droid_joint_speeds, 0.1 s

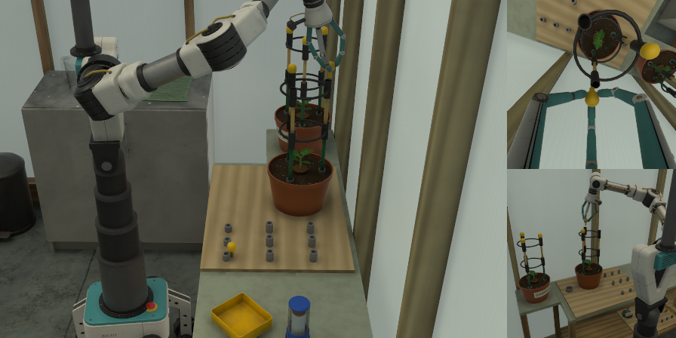R joints 119 23 -93 81 102 -90 -14, 687 -55 1310, 29 6 -95, 27 95 15, 23, tips 0 -16 199, 16 10 199, -16 9 199. Torso joints 424. Base. Camera 255 -1845 2074, 10 85 -52, 99 -11 0

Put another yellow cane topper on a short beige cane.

[0.00, 0.01, 0.00, 0.01, 0.00, 0.00, 0.00, 0.96, 0.000, 0.000, 0.000, 0.000, 0.000, 0.000, 0.000, 0.000, 0.000, 0.000, 0.000, 0.000, 0.00]
